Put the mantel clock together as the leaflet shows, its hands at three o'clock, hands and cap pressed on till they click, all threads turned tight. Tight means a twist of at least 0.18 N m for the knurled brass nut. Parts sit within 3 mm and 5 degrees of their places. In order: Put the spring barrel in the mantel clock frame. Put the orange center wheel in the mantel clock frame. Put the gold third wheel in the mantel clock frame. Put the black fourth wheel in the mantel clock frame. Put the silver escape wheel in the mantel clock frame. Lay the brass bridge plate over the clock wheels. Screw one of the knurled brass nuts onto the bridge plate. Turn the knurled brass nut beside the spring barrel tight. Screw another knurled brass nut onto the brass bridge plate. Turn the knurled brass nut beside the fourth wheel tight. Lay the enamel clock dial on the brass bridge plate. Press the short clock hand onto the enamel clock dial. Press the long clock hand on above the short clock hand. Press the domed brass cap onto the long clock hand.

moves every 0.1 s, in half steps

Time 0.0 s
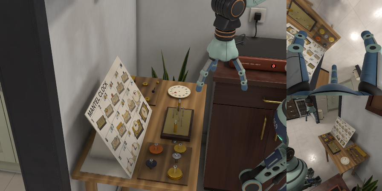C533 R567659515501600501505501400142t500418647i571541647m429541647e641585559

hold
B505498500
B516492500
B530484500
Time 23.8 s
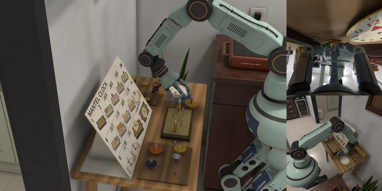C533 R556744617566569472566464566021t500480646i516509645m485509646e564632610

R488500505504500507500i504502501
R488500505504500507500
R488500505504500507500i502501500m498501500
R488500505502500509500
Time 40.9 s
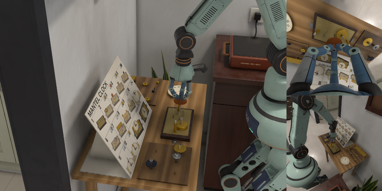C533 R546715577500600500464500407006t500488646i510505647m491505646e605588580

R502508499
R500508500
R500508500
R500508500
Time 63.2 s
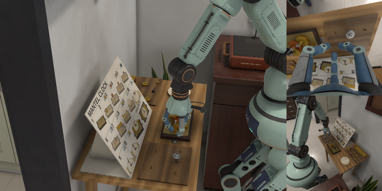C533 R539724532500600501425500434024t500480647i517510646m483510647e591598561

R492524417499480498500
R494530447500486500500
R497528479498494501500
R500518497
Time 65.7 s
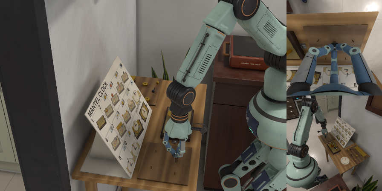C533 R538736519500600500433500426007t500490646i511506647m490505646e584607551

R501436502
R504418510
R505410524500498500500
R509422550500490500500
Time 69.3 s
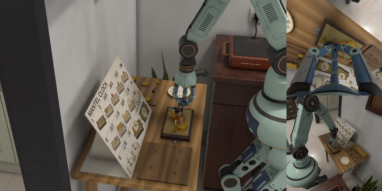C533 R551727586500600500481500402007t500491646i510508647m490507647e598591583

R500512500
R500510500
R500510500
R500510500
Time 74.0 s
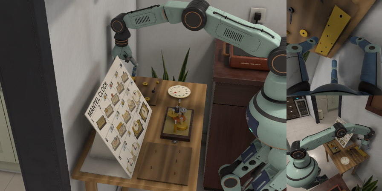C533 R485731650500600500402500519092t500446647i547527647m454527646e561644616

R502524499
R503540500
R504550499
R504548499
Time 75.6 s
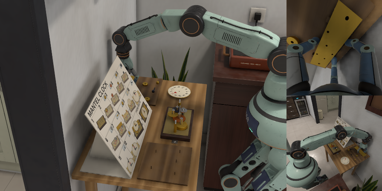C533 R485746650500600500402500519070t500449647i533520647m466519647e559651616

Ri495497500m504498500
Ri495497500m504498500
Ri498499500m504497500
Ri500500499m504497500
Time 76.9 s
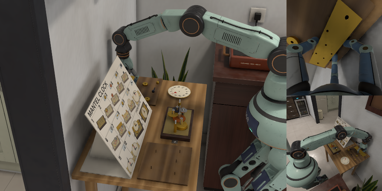C533 R485746650500600500402500519060t500448647i530518646m478514648e559651616

Rm506495499
Rm506495499
Rt500501501m506495499
Rm506494499
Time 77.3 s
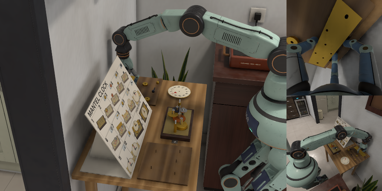C533 R485746650500600500402500519058t500446646i530518646m482512648e559651616

Rt500505500i497498499m505495497
Rt500510499i492495498m509493494
Rt500514499i487492496m514490491
Rt500516498i486492495m515488490
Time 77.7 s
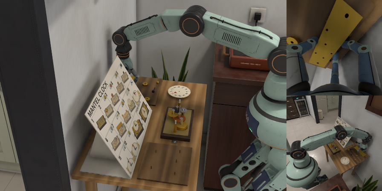C533 R486746650500600500402500519048t500448646i524514645m488512645e559651616

Rt500517498i489493496m513487492
Rt500514498i491495497m510491495
Rt500514498i495496499m506493499
Rt500513498i495496499m505495500
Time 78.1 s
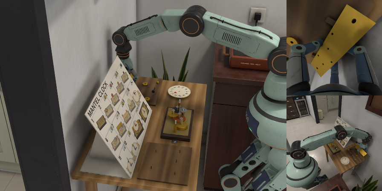C533 R485746650500600500402500519020t500462645i513508641m501501639e559651616

Rt500510498i494495499m506497500
Rt500509498i491494497m508497498
Rt500508498i490494496m510498496
Rt500502500i495498498m504500498
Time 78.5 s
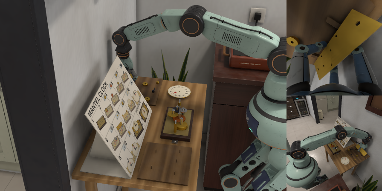C533 R486746650500600500402500519015t500470645i511505642m503497641e559651616

Rt500497501i501501500m499502500
Rt500494501i504501500m495505502
Rt500493500i506502500m493506502
Rt500488500i514507501m481512503
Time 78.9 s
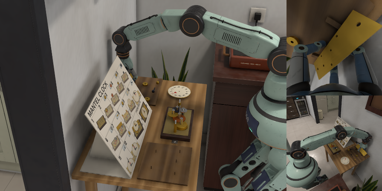C533 R485746650500600500402500519018t500465645i513508642m501499641e559651616

Rt500477501i530516503m464521505
Rt500483501i534519502m455526503
Rt500492501i531517500m458524499
Rt500503500i517510499m471517496
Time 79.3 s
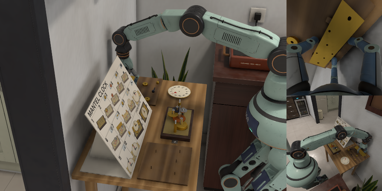C533 R485746650500600500402500519088t500446646i546526645m458524646e559651616

Rt500505500i499500501m495503500
Ri492496501m507496502
Ri491495501m511494503
Rm507496502
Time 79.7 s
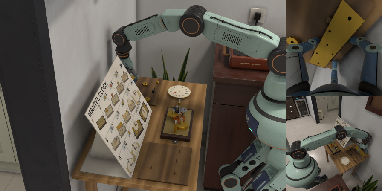C533 R486746650500600500402500519087t500450646i545526646m454527646e559651616

Rt500501500
hold
Rt500502500
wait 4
R503500497500506500500
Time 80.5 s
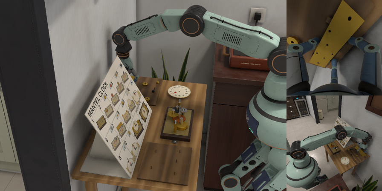C533 R486746650500600500402500519083t500451647i543525646m458525647e559651616

R506500495500510500500t500501500i496497500m504497500
R505498496t500499500
Rt500499500i495498500m504497500
R500500500500502500500i496498500m504498500
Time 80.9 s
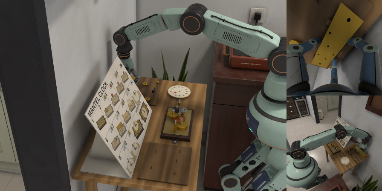C533 R486746649500600500403500524078t500451646i540523646m461523647e559649616

Rt500503500i498499500
Rt500507500i494496500m507496499
Rt500511499i489493498m512493497
Rt500511498i487492497m513492496
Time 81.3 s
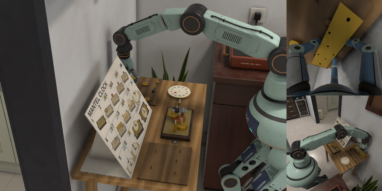C533 R486746649500600500403500524068t500455647i535521646m466521646e559649616

Rt500514498i487491497m513490497
Rt500513498i493492498m507492498
Rt500510499i499494500m501493500
Rt500508499i503495500m496494500
Rt500506500i505496501m495495501
Rt500505499i504497500m496496500
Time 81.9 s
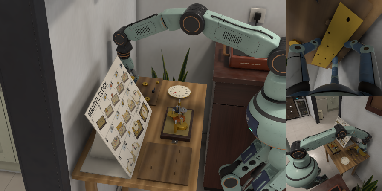C533 R486746649500600500403500524063t500454647i531520646m470520646e559649616

Rt500505499i502498500m498498500
Rt500504499i502499500
Rt500504500
Rt500506500i498497500m502496500
Rt500510499i493494499m506494499
Rt500514498i488491497m511491497
Rt500514497
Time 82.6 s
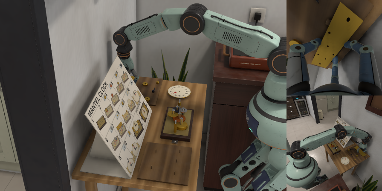C533 R486746649500600500403500524059t500455647i527520646m473520646e559649616

Rt500515497i491491497m509491497
Rt500513498i496492498m505492498
Rt500511498i500493499m501493499
Rt500509498i500495499m500494499
Rt500508499i501496500m499495500
hold
Rt500510499i499495499m502494499
Rt500512498i496493498m504493498
Rt500515497i493491497m508491497
Ri493491497m508490497
Rt500515497
hold
R501496502
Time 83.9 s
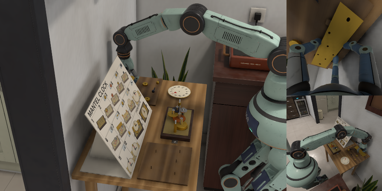C533 R486746649500600500403500524057t500455647i526520645m475520645e559649616

R501494502
R500490500
R500486500
R500482500
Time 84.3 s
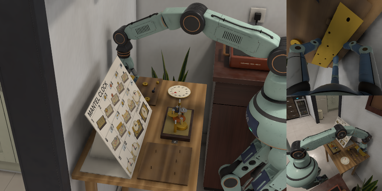C533 R486745650499600500403500524057t500455647i526520645m475520645e560648616

R502482499
R502486499
R500492500
hold
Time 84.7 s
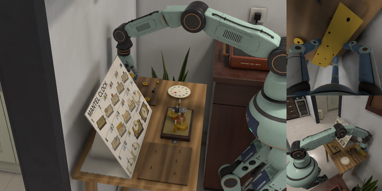C533 R486742650499600500403499524057t500455647i526520645m475520645e560646616

hold
R500484500
R502466499
R507440499
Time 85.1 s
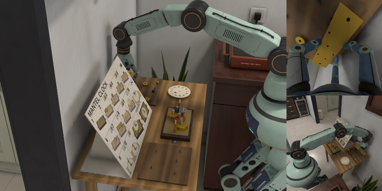C533 R486739649499600500403499524057t500455647i526520645m475520645e561645615

R519422497
R545424491
R569438485500500497500
R591460483
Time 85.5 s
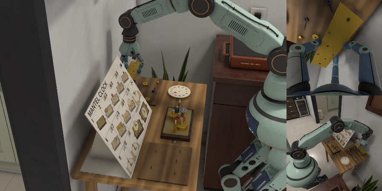C533 R495724648499600500403499524057t500455647i525520645m476520645e568627613

R599484480
R602496478
R601498473
R594498459
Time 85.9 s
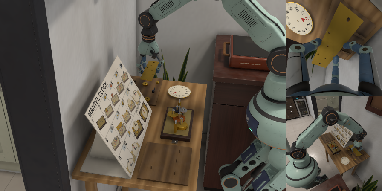C533 R517722643499600500403499524057t500455647i525520645m476520645e580609608

R584498441
R561498421499498498500
R542498408
R529500399499498498500
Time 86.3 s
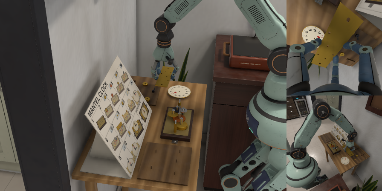C533 R532722627499600500403499523057t500455647i525520645m476520645e589599600

R520500395499496498500
R516498396
R516498396499498498500
R518500395499498498500
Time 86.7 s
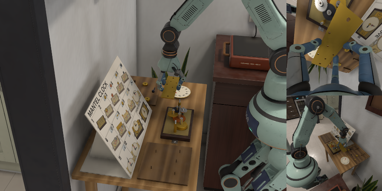C533 R536722604500600501402500521056t500455647i525520645m476520645e593595590

R517500398499498498500
R517498403
R515498410497498500500
R510502436
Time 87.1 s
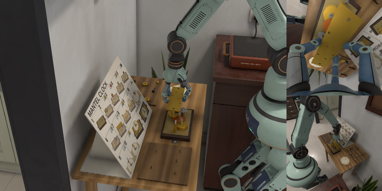C533 R540722583500600501402500520056t500455647i525520645m476520645e595592582

R507506462
R503504485
hold
R500498500
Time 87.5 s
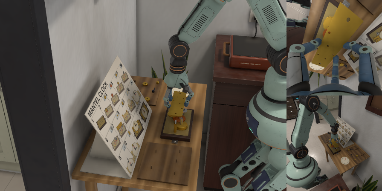C533 R541723578500600500402500520056t500455647i525520645m476520645e595593580

hold
Ri495490497
R500502500500498497500
R502506499500498494500
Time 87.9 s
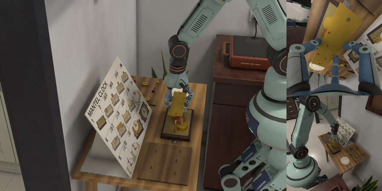C533 R541724578501600500402501519056t500455647i525520645m476520645e595593580

R500508497
R499508498
R500508500
R500508500
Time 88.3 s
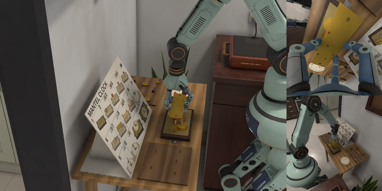C533 R541726578502600500402502519056t500455647i525520645m476520645e593594580

R500510500
R500510500
R500508500
R500508500
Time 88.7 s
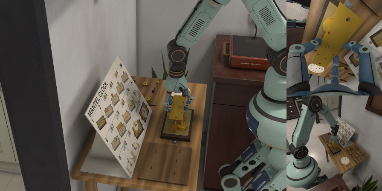C533 R541728578502600500402502519056t500455647i525520645m476520645e591595580

R500508500
R500508500
R500508500
R500510500
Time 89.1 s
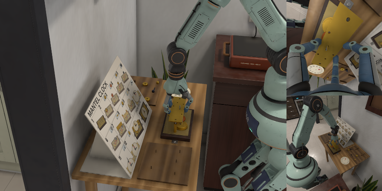C533 R541731578502600500402502519056t500455647i525520645m476520645e589596580

R500510500
R500508500i494492498
R500508500
R500508500
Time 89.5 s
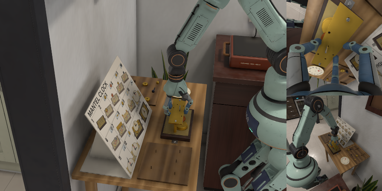C533 R541733578502600500402502519056t500455647i525520645m476520645e588598580

R500510500
R500508500
R500504500
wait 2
Rt500508499i498495499m503495499
Rt500499500i500499500m501500500
Rt500498500i502501500m498501500
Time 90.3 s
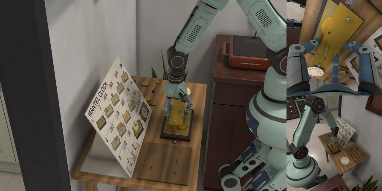C533 R541734578502600500402502519058t500453647i525521645m476520645e587598580

Rt500496500i504502500m496502500
Rt500491500i515507501m483507501
R500496500t500490500i520507501m480507501
R500484500t500496500i515504501m485504501
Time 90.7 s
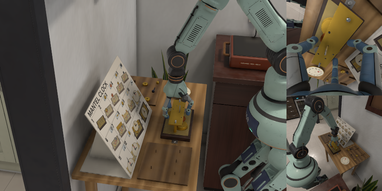C533 R541734578502600500402502519085t500444647i540527646m460526647e587598580

R500468500t500503499i507500500m493500500
R501444502t500505500
R497430508500496500500t500505500i495496500m505496500
R484450527500474500500t500512500i490493500m510494500
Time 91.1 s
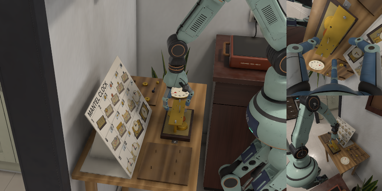C533 R540721579502600500401502515082t500450647i542524646m458524647e595593580

R470482547500450500500t500512500i490494500m510494500
R460502558500442500500t500512500i490494500m510494500
R460508561500440500500t500512500i490494500m510494500
R463510561501440502500t500512500i490494500m510494500
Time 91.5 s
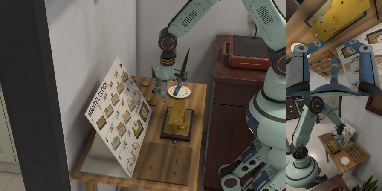C533 R532722592502600500404502471052t500466647i529517646m471517647e591595584

R463510561501440502500t500506500i496498500m504498500
R460510561501440502500t500504499i495497499m506497499
R460510561500440503500t500504500i497498500m504498500
R462510560500440503500t500504499i497498499m504497499
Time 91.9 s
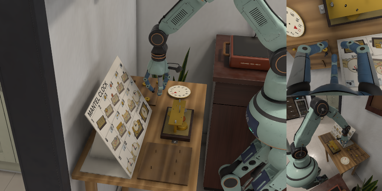C533 R523724605501600499426500432038t500473646i524514646m477514646e585600590

R462512560501438502500t500507498i492496497m508495497
R463518558501436502500t500501500i499500500m501499500
R465526554501434502500t500504499i495497499m505497498
R471540543501440502500t500499501i502501502m499501501
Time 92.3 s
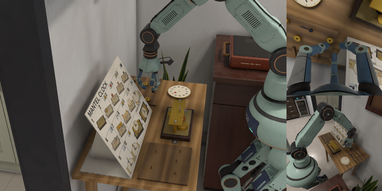C533 R515729617501600500466500406029t500477645i519511645m482511645e578607597

R481552533501452502500t500498501m497502501
R489550518501468502500m496502502
R497536505501482502500
R500520500
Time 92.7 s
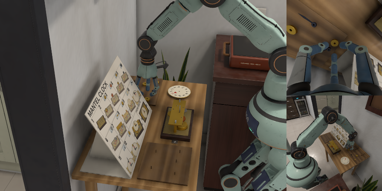C533 R513738620501600500487500401034t500474646i521512646m478513647e572614600

R500506500501498502500
hold
hold
R500508500
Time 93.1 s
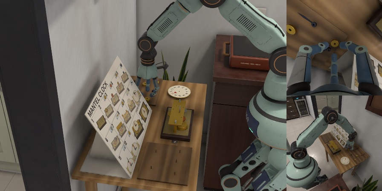C533 R513738620500600500487500401035t500474646i521512646m478513647e572615600

R502520499
R500528497
R499530498t500505500i496498500m504498500
R500526500
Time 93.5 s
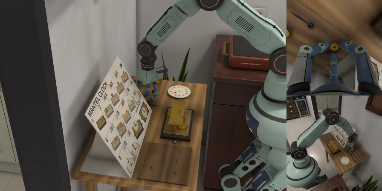C533 R513744620500600500487500401031t500477647i520512646m479512647e570618600

R500520500t500505500i496498500m505497500
R500512500t500505500i496498500m505497500
Rt500505500i496498500m504497500
Rt500505500i501500500m505497500
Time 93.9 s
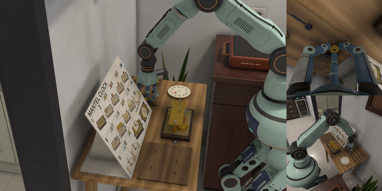C533 R513746620500600500487500401022t500482647i517510647m484509647e569619601

Rt500502499i498498499m503498499
Rt500507497i491494496m509495495
Rt500509495i487492493m512493492
Ri488493494m511493494
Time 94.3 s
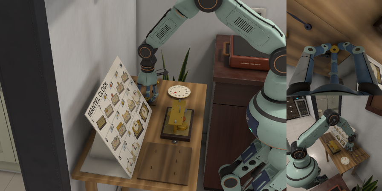C533 R513746620500600500487500401020t500482647i516509646m486508646e569619601

hold
R500498500m510494495
R500486500
R502470499
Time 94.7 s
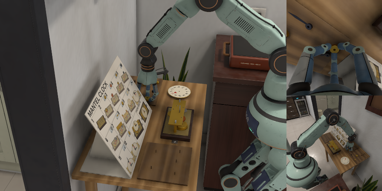C533 R513744620500600500487500401020t500483646i516509646m485508646e569619600

R502444496
R505424488500496500500
R515422466500478500500
R527434442499456498500t500509496i488493494m512494494
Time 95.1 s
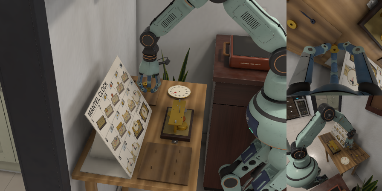C533 R516729615499600500499500400020t500483646i516509646m485508646e576609597

R533456422499438498500
R538480409500426500500t500510495i486492493m513493493
R541496404502424499500t500512495i485491492m515491492
R541500407502426499500t500512494i484491491m515491491
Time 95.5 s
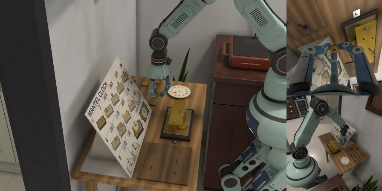C533 R524725595500600501551501414019t500483646i516509646m485509646e584601588

R541500407499428498500
R541500407499428498500
R541500407499428498500
R541500407500430500500
